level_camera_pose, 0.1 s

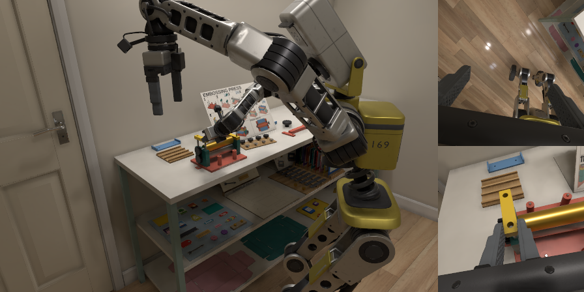R -74 477 1252, -51 56 65, 78 -1 62, 19. L -127 180 722, 0 100 0, 25 0 97, 110. Base. Camera 622, -2 38 93, 100 5 0
R481619563449556565578499562019 L468545431500600500525500597110 B500500500

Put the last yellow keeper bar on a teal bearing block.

R481621563449556565578499562009
